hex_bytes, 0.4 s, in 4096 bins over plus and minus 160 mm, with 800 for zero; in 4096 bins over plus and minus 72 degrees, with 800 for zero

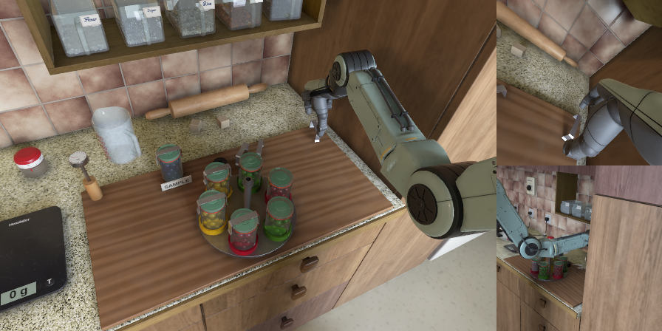R 212 577 733, 9 100 1, -20 1 98, 55, tips 20 6 148, 20 106 150, 8 53 89, -13 48 80. Base. Camera 654, 3 73 69, 100 -4 0

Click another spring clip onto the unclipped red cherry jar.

77486083E7FC7F885B865800800800800800800800800800800800800800800800
